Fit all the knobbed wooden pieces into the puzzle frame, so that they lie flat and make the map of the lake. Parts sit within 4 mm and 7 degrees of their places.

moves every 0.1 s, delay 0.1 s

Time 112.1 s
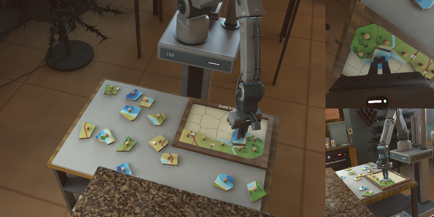C545 R573760462500600500405500470011e563633517

R500505498
hold
hold
hold
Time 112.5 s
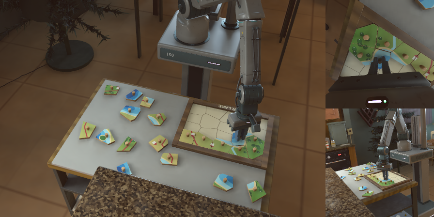C545 R573762462500600500405500470011e563634516

hold
R500501500500500500519
hold
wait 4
R499495500
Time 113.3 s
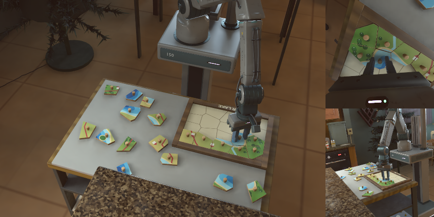C545 R573762462500600500405500470030e563634516

R498490500
R494485499500501500500
R487483496500502500500
R469485490500505500500
